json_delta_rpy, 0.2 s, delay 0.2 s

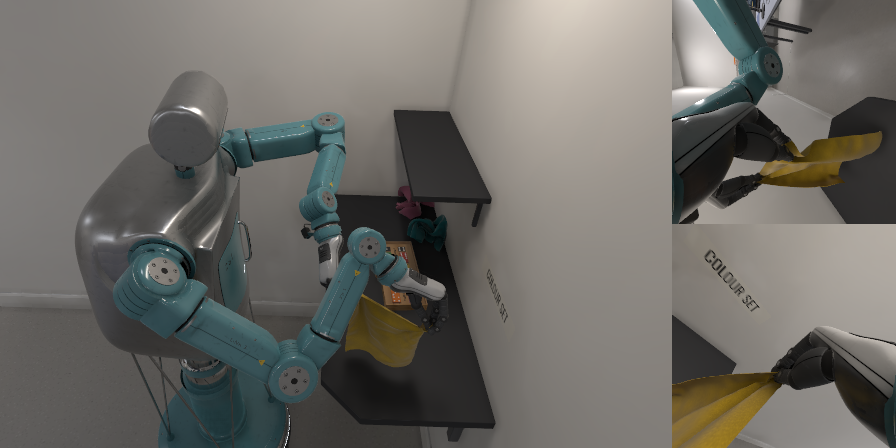R 583 -184 278, 19 -27 -94, 96 -16 23, 0, tips 14 47 124, 22 51 126, 3 51 127. L 424 -80 247, 62 -17 -76, 26 97 0, 0, tips 11 -45 125, 22 -47 125, 3 -51 127. Base. Camera 384 -734 961, 0 79 -61, 100 2 3

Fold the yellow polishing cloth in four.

{"right": {"position": {"x": 1.2, "y": -3.7, "z": -1.0}, "rotation": {"roll": -0.1, "pitch": 0.2, "yaw": -0.6}}, "left": {"position": {"x": 0.2, "y": -0.8, "z": 7.9}, "rotation": {"roll": 0.2, "pitch": 1.5, "yaw": 0.0}}}
